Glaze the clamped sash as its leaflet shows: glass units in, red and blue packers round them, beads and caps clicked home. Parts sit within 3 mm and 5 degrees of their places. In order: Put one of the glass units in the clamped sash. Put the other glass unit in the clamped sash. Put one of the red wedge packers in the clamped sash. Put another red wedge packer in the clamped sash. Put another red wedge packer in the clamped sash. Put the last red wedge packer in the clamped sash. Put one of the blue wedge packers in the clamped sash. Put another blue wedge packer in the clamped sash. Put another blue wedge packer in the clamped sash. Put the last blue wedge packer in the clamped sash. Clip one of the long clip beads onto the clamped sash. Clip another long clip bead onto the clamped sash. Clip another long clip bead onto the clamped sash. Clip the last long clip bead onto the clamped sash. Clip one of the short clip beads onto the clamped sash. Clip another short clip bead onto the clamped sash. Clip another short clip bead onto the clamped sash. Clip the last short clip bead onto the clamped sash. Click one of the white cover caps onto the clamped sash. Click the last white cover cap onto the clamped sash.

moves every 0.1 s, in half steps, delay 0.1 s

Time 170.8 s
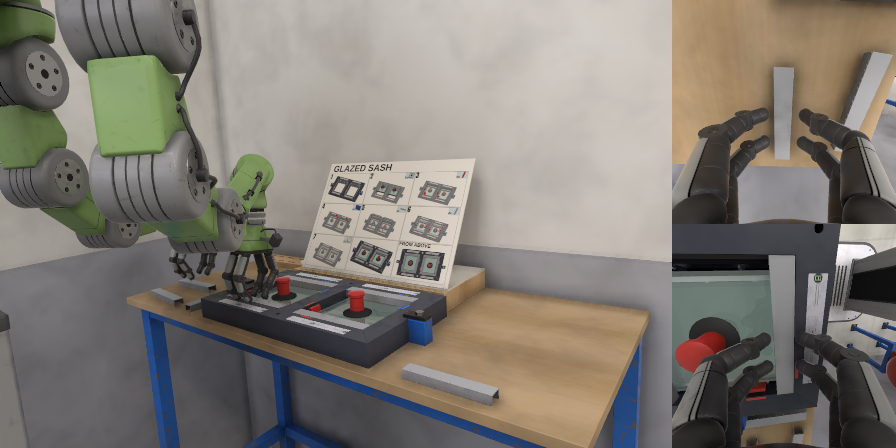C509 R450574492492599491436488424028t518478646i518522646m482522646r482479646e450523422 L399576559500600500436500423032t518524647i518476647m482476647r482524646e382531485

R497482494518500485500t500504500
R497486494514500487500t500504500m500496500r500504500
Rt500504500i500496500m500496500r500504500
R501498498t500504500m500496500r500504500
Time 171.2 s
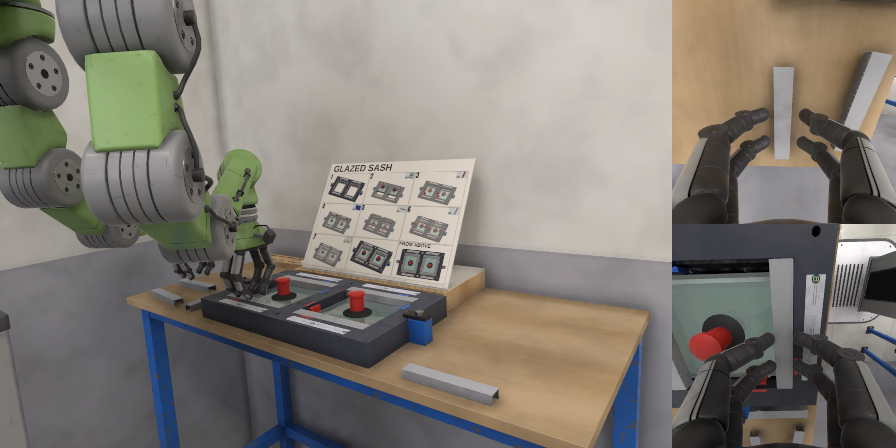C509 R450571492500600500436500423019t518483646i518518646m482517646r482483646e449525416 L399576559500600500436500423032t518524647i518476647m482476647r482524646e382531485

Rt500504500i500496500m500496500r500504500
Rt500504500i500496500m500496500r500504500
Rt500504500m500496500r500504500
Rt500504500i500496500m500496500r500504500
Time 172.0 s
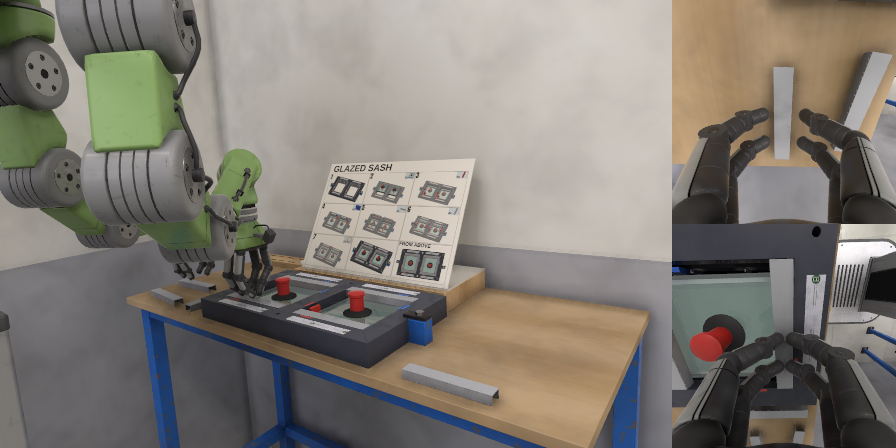C509 R450571492500600500436500423000t518494646i518510646m482508646r482493647e449525416 L399576559500600500436500423032t518524647i518476647m482476647r482524646e382531485

Rm500496500 L497536501t500494500i500505500m500505500r500495500
R501502498i500495500 L499530497
Rt500503499i500496499m500495498r500506498 L499518497t500496500i500505500m500505500r500495500
R501500498t500507497i500491496m500490495r500511495 Lt500497499i500503499m500503499r500497499
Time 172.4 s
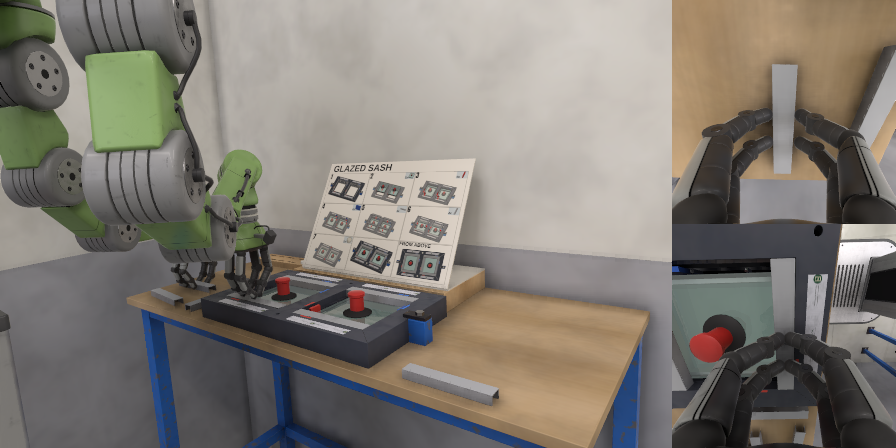C509 R450572492500600500436500423000t518494647i518508647m482507647r482494647e449525417 L399584559500600500436500423023t518519647i518480647m482480647r482520646e382532485

R501504498t500505498i500495497m500494497r500507497 Lt500492497i500510497m500510497r500491497
R501510498r500507497 Lt500487495i500517493m500517493r500484494
R499512497 Lt500486494i500520492m500519492r500482493
R499516497m500493497r500507497
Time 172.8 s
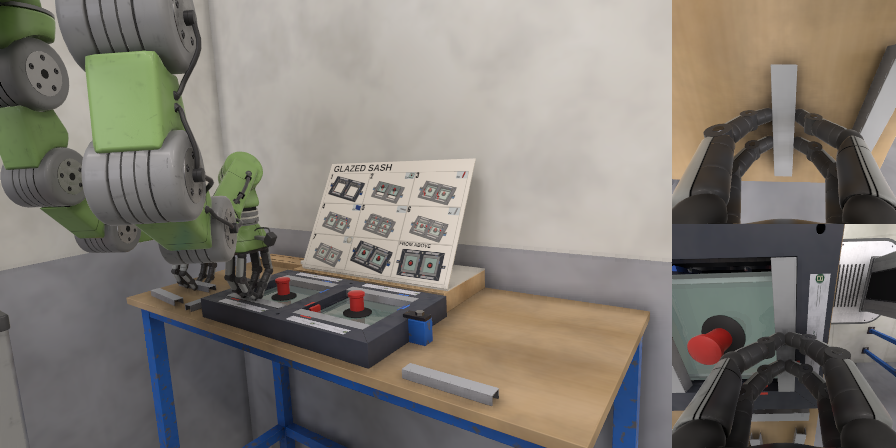C509 R450573493500600500436500423000t518495646i518508646m482507647r482495647e449526417 L399584559500600500436500423019t518517646i518482646m482482646r482517646e382533485

R499520497t500509495i500487494m500486493r500514493 L501498498i500518493
R499526497t500514493i500480490m500479489r500521489
R499528497
Rr500520490
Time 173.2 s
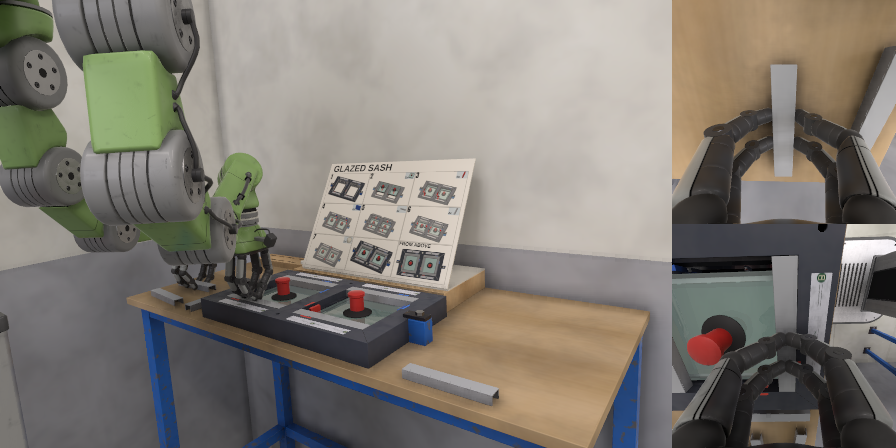C509 R450573493500600501436501423000t519497645i518507646m482507646r482496646e449526417 L399584559500600500436500423019t518516646i518482646m482483646r482517646e382533485

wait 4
L501500503
L500500504
hold
L501502503
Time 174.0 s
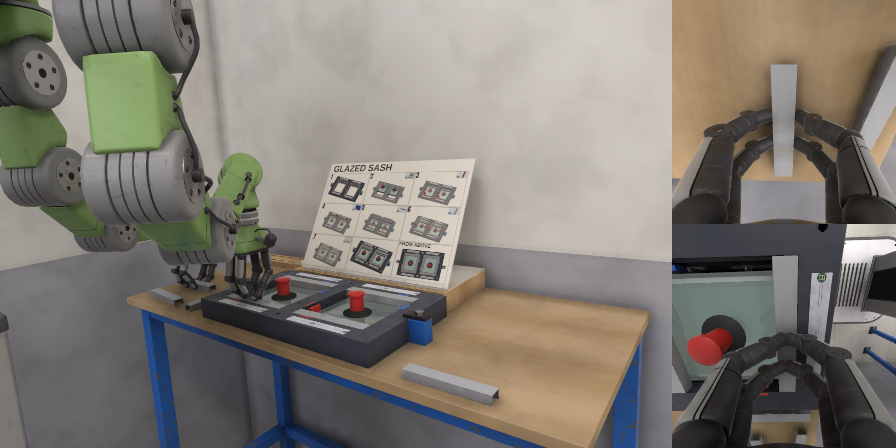C509 R450573493500600501436501423000t519497645i518507646m482507646r482496646e449526417 L399584559500600501436500423019t518516646i518482646m482483646r482517646e382533485

hold
hold
R499518495 L500494500
R499506495 L500484500
R499494495 L503466499
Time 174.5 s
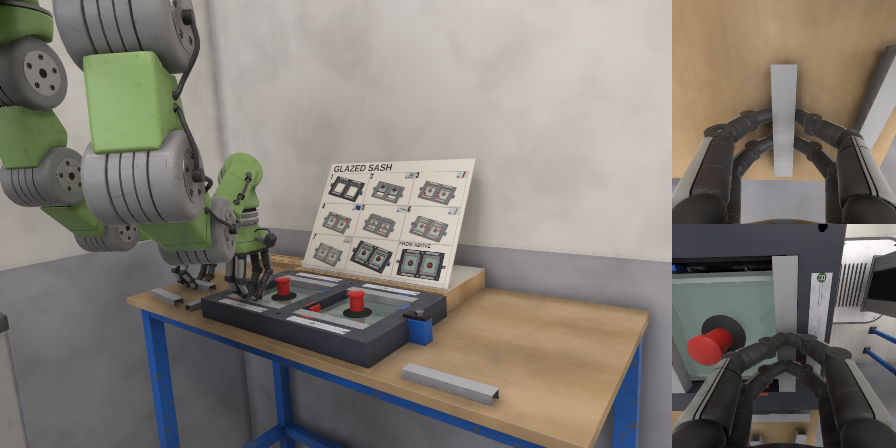C509 R450573493500600501436501423000t519497646i518507646m482506646r482496646e449526417 L399583559500600500436500423019t518516646i518482646m482483646r482517646e382533485

R499482495 L508446493
R514476483500508500500t500508496i500486493m500485493r500514492 L518434481500508500500
R534480464500520500500t500495499i500500498m500500498r500499498 L530436469498522499500
R549488452500536500500t500482500i500513500m500514500r500484500 L544450461498536499500
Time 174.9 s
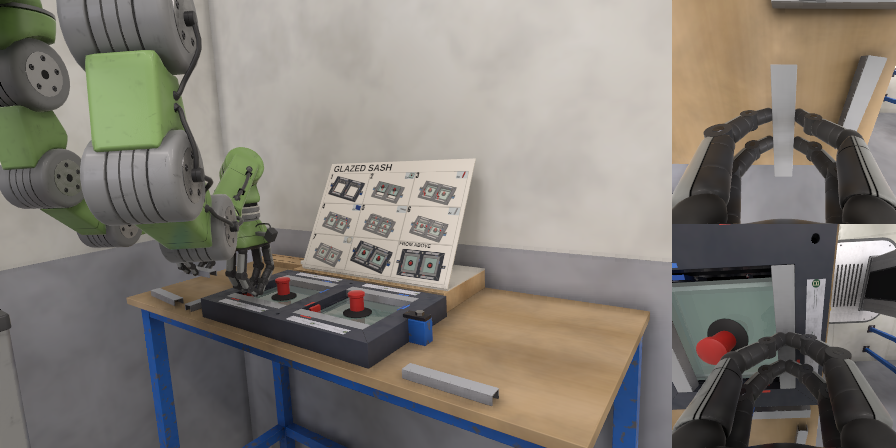C509 R452570491500600500433500426000t519496646i518507646m482507646r482496646e449525416 L402572558500600501433501426019t518516646i518482646m482483646r482517646e383530485

R554494450500550500500t500481501i500517501m500517501r500481501 L552468454498548499500
R558500452500556500500 L556482451496556500500
R558500452500558500500 L559490451496558500500
R557500450498558499500m500503500 L559496451497558498500
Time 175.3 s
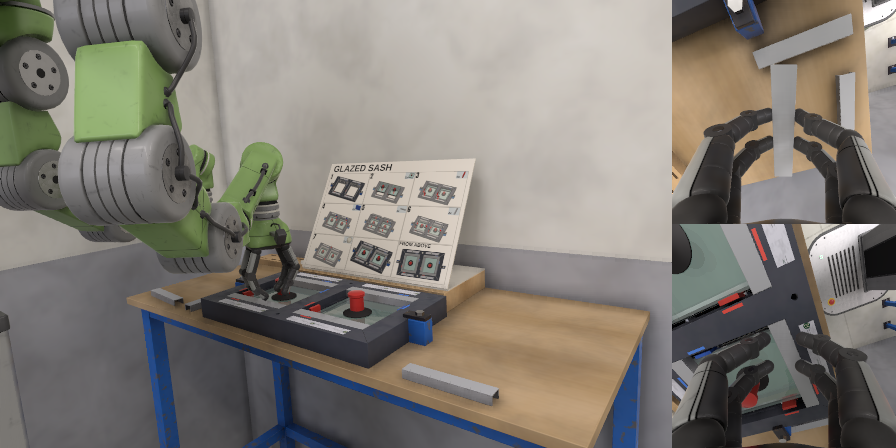C509 R464569481500600501410500455029t519477647i518522646m482522647r482478647e452527408 L413566548501600499411500455019t518516646i518482646m482483646r482517646e386527481

R557500450498558499500 L560500449498556499500
R557500450498560499500 L560500449497556501500
R559502451498560499500 L558498448496556500500
R558502452500558500500 L560498449497556498500
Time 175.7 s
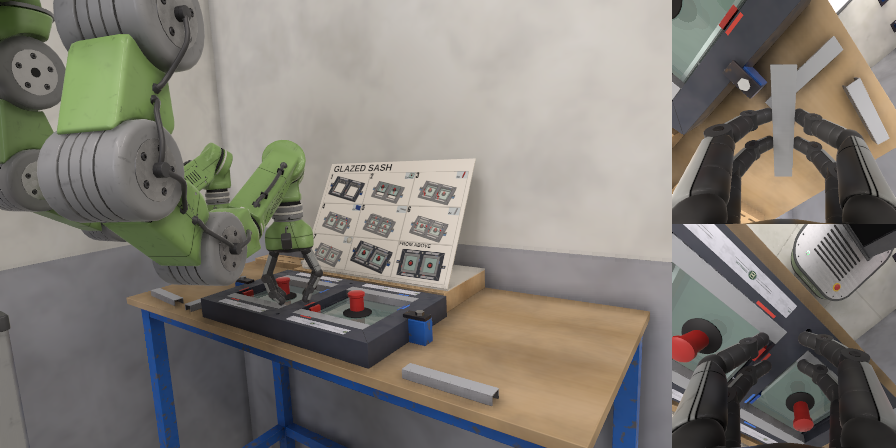C509 R477569470500600501400500499032t519476647i518524646m482524647r482476647e454530401 L426566538500600497400499496019t518516646i518482646m482483646r482517646e389526476

R558500452500558500500 L560500449498556499500
R558500452498558499500 L559500451497556501500
R558500452498558499500 L557500450497556501500
R559500453498558499500 L557504450498554499500
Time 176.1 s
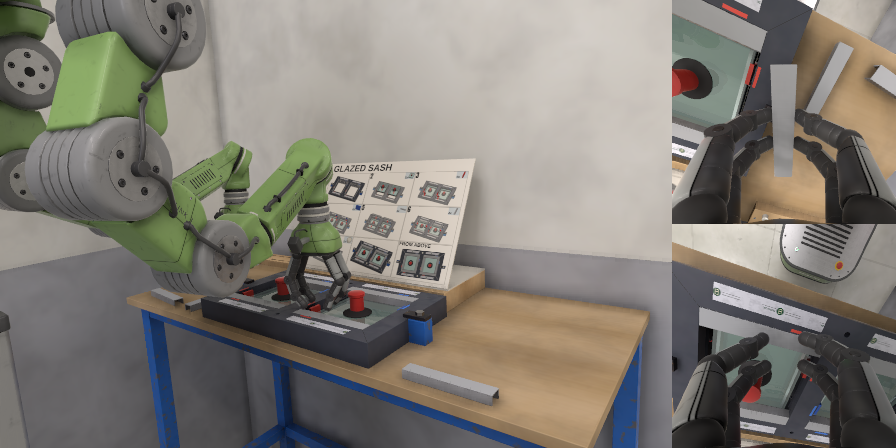C509 R489569460500600501409499541032t519476647i518524646m482524647r482476647e455531396 L439566528497600496407499538019t518516646i518482646m482483646r482517646e393524473

R559500453498558499500 L556510451498550499500
R558500452500558500500 L546518460497534501500
R558500452500558500500 L532522472498514499500
R557500454498558499500 L516518484
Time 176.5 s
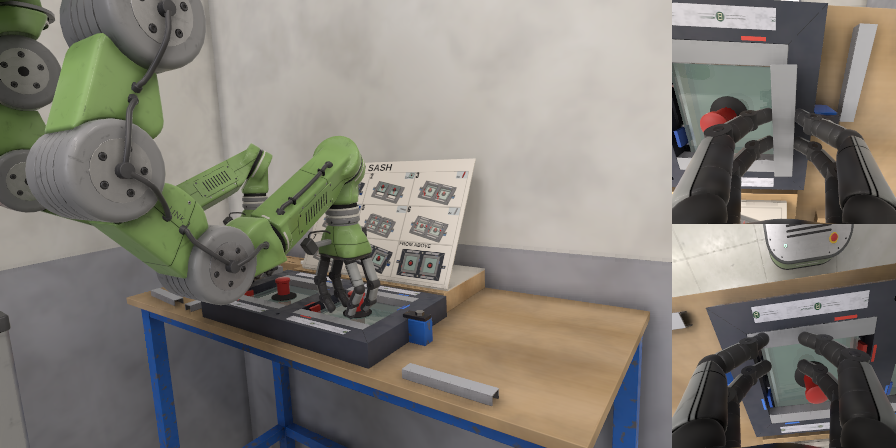C509 R503569451499600501435499576032t519476647i518524646m482524647r482476647e457533394 L450569518495600495423500564019t518516646i518482646m482483646r482517646e398523470

R557498454498558499500 L504506493501500498500
R554498450498558499500
R552500447498558499500
R548498445498558499500
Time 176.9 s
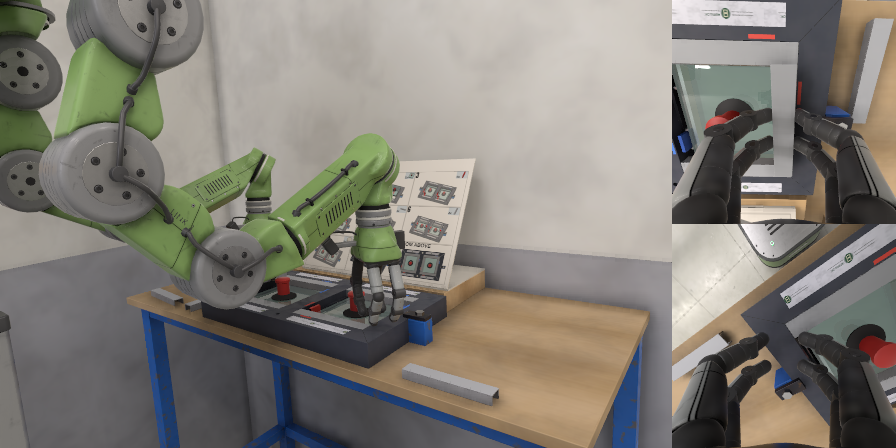C509 R515570440499600500474499597032t519476647i518524646m482524647r482476647e460534393 L452571517496600495423500564019t518516646i518482646m482483646r482517646e398525469

R544498440500558500500
R541498438498558499500
R539500437498558499500
R535500435498558499500
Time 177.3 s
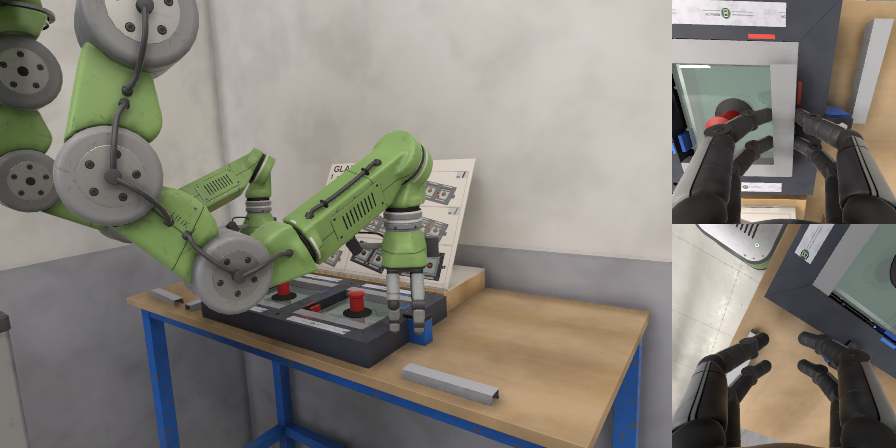C509 R525569428499600500518500598032t519476647i518524646m482524647r482476647e463534392 L452571517496600495423500564019t518516646i518482646m482483646r482517646e398525469

R532498433498558499500
R527502433498554499500
R526510434498550499500
R521524448498534499500 Le500484500
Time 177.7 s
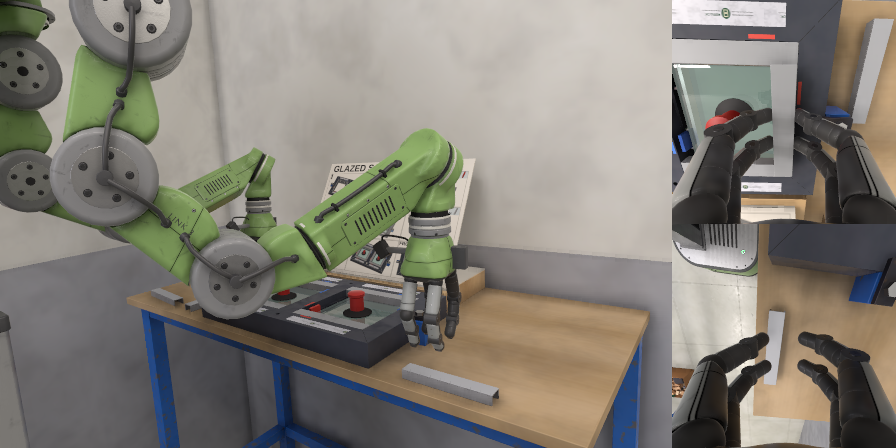C509 R532570414499600500556500583032t519476647i518524646m482524647r482476647e465535389 L452571517496600495423500564019t518516646i518482646m482483646r482517646e398525469

R513536466501514498500
R505530484 L498500499
R500512496498500499500
hold
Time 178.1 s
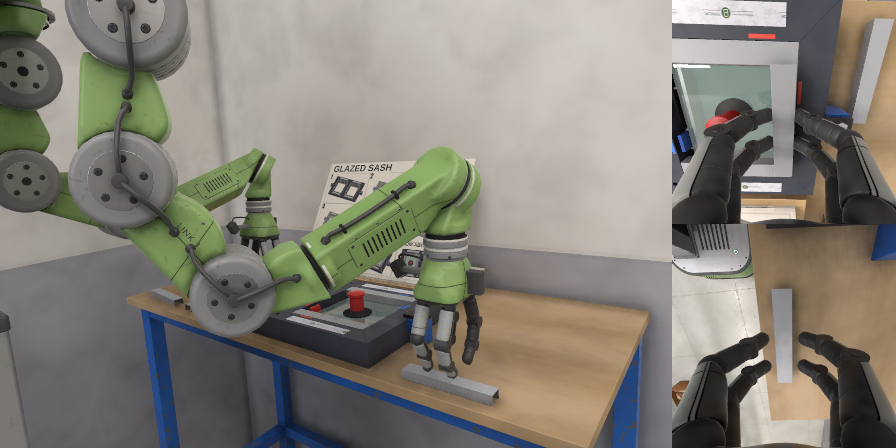C509 R535576407500600501565500576032t519476647i518524646m482524647r482476647e466540387 L452571517496600495423500564019t518516646i518482646m482483646r482517646e398523469

hold
hold
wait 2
R496498500 L497498498
hold
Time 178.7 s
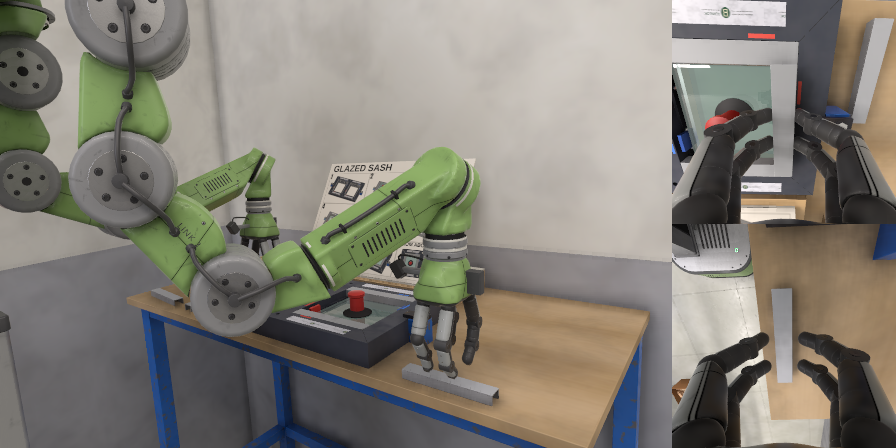C509 R535576408500600500565500576032t519476647i518524646m482524647r482476647e466540387 L452571517496600495423500564019t518516646i518482646m482483646r482517646e398523469

L497498498
hold
hold
L500506496507502511500
